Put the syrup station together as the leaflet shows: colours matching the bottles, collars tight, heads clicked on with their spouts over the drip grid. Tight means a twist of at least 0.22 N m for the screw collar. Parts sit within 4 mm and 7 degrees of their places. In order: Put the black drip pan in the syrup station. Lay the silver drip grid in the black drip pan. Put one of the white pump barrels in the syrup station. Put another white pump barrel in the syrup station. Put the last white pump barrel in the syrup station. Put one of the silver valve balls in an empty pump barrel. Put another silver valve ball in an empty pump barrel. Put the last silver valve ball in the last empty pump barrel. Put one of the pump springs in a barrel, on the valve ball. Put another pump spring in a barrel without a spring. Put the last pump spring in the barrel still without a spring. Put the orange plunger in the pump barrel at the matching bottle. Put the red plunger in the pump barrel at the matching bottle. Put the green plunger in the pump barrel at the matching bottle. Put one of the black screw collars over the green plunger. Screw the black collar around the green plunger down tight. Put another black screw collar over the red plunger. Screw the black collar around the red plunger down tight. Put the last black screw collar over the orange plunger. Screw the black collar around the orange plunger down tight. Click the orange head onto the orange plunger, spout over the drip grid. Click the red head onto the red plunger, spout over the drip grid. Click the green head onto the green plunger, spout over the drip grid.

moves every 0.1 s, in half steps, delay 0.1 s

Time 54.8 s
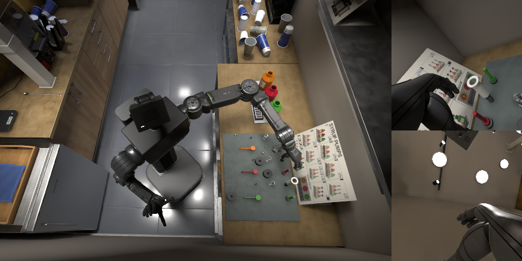C565 R456723251543443429462418543081t513490603i518589604m503590605r489590602l476588586e388794309 L621769320505600493427508568063t512498604i520423605m505422605r492466555l482467550e563722403

L532526399509482508500
L522522427507488504500e504504388
L511514459504492501500
hold
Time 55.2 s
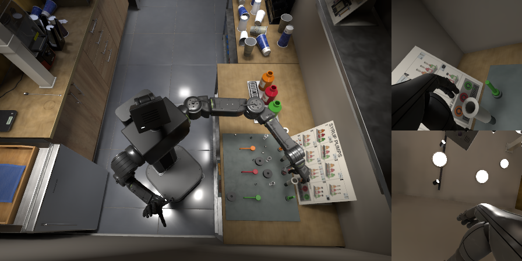C565 R456723250543443429462418543081t513490603i518589604m503590605r489590602l476588586e387794309 L627773302499600499420500560063t512498604i520423605m505422605r492466555l482467550e566723379

hold
hold
hold
hold
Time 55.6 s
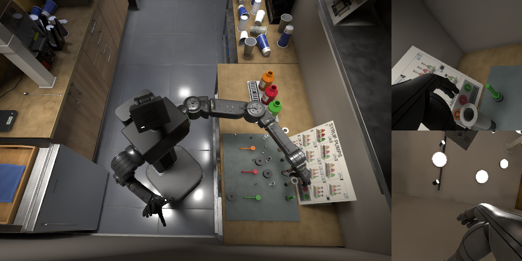C565 R456723251543443429462418543081t513490603i518589604m503590605r489590602l476588586e387794309 L628774300500600500419500559063t512498604i520423605m505422605r492466555l482467550e566723375

hold
L498518502t500493500i500506500m500505500
L498538502
L498550502t500493500i500506500m500505500
L496548499t500494500i500506500m500505500
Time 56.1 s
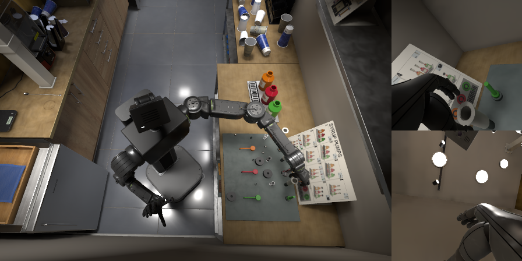C565 R456723250543443429462418543081t513490603i518589604m503590605r489590602l476588586e387794309 L628778300500600500419500559053t512493604i520428605m505427605r492466555l482467550e566724375

L496536499t500495500i500506500m500505500
L496522501t500495500i500505500m500505500
Lt500496500i500505500m500505500
L498502502t500496500i500505500m500505500
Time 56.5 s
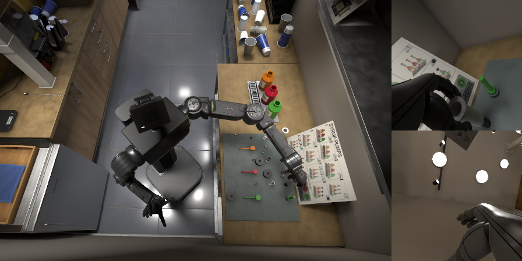C565 R456723250543443429462418543081t513490603i518589604m503590605r489590602l476588586e387794309 L628784299500600500419500559041t512487604i520435605m505432605r492466555l482467550e566727374

Lt500497500m500505500
Lt500497500i500504500m500505500
Lt500497500i500504500m500505500
Lt500496500i500504500m500505500
